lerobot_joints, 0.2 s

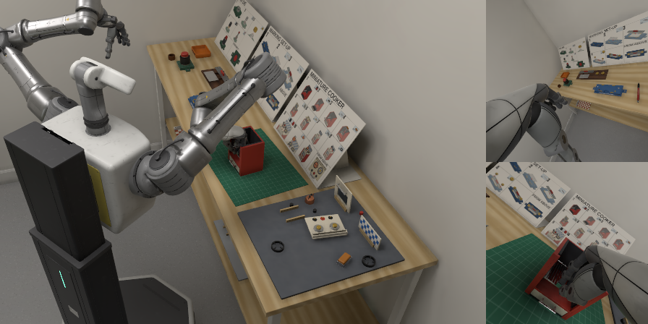R joints 115 38 -115 120 -118 79 -42, 549 -118 85, 16 -8 -98, 88 -45 18, 0, tips 17 43 134, 25 58 135, 7 58 135, -11 47 60. L joints 67 102 -24 137 94 -96 74, 465 381 378, 0 0 -100, -95 -32 0, 104, tips 9 10 133, 25 -112 135, 6 -113 135, -11 -113 131. Torso joints 624. Base. Camera -575 -926 1148, 64 44 -63, 59 -81 3
{"right_j1.pos": 115.1, "right_j2.pos": 38.4, "right_j3.pos": -115.1, "right_j4.pos": 119.5, "right_j5.pos": -118.1, "right_j6.pos": 78.7, "right_j7.pos": -42.5, "right_grip.pos": 0, "right_thumb_x.pos": 17.4, "right_thumb_y.pos": 43.4, "right_thumb_z.pos": 133.8, "right_index_x.pos": 25.0, "right_index_y.pos": 57.9, "right_index_z.pos": 135.4, "right_middle_x.pos": 6.7, "right_middle_y.pos": 57.7, "right_middle_z.pos": 134.9, "right_ring_x.pos": -10.9, "right_ring_y.pos": 46.9, "right_ring_z.pos": 60.3, "left_j1.pos": 66.7, "left_j2.pos": 101.9, "left_j3.pos": -24.2, "left_j4.pos": 136.6, "left_j5.pos": 94.4, "left_j6.pos": -96.1, "left_j7.pos": 74.3, "left_grip.pos": 100, "left_thumb_x.pos": 8.8, "left_thumb_y.pos": 9.9, "left_thumb_z.pos": 133.1, "left_index_x.pos": 24.9, "left_index_y.pos": -112.5, "left_index_z.pos": 134.8, "left_middle_x.pos": 6.5, "left_middle_y.pos": -112.6, "left_middle_z.pos": 135.3, "left_ring_x.pos": -11.4, "left_ring_y.pos": -113.3, "left_ring_z.pos": 131.3, "t1.pos": 623.5, "forward.pos": 0.0, "left.pos": 0.0, "turn_left.pos": 0.0}

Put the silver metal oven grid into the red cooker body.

{"right_j1.pos": 114.8, "right_j2.pos": 38.6, "right_j3.pos": -115.3, "right_j4.pos": 119.1, "right_j5.pos": -118.6, "right_j6.pos": 78.4, "right_j7.pos": -42.7, "right_grip.pos": 0, "right_thumb_x.pos": 16.4, "right_thumb_y.pos": 57.5, "right_thumb_z.pos": 128.8, "right_index_x.pos": 24.0, "right_index_y.pos": 48.9, "right_index_z.pos": 131.4, "right_middle_x.pos": 6.3, "right_middle_y.pos": 51.7, "right_middle_z.pos": 131.3, "right_ring_x.pos": -10.9, "right_ring_y.pos": 46.9, "right_ring_z.pos": 60.3, "left_j1.pos": 66.7, "left_j2.pos": 101.9, "left_j3.pos": -24.2, "left_j4.pos": 136.6, "left_j5.pos": 94.4, "left_j6.pos": -96.2, "left_j7.pos": 74.3, "left_grip.pos": 100, "left_thumb_x.pos": 8.8, "left_thumb_y.pos": 9.9, "left_thumb_z.pos": 133.1, "left_index_x.pos": 24.9, "left_index_y.pos": -112.5, "left_index_z.pos": 134.8, "left_middle_x.pos": 6.5, "left_middle_y.pos": -112.6, "left_middle_z.pos": 135.3, "left_ring_x.pos": -11.4, "left_ring_y.pos": -113.3, "left_ring_z.pos": 131.3, "t1.pos": 623.5, "forward.pos": 0.0, "left.pos": 0.0, "turn_left.pos": 0.0}
